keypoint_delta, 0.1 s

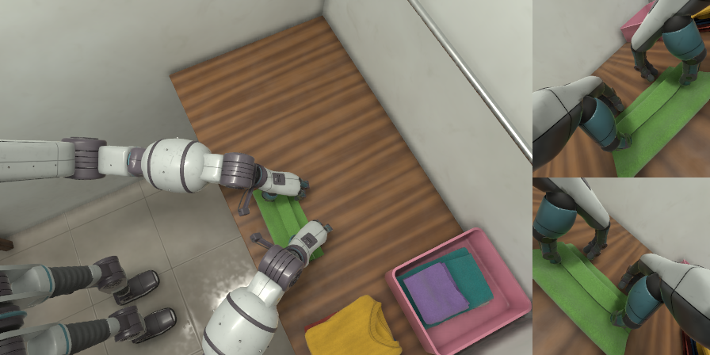R 116 1114 189, 4 100 3, 77 -5 64, 57, tips 21 19 153, 30 96 155, 6 96 155. L 54 1113 326, 5 100 1, -99 5 -13, 56, tips 21 -20 153, 30 -96 154, 6 -97 154. Base. Camera 1148, 0 94 33, 100 0 0

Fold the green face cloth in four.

R509500504496500497503499503t500500500i500500499m500500499 L509500504495500500504500501t500500500i500499500m500500500 B500500500
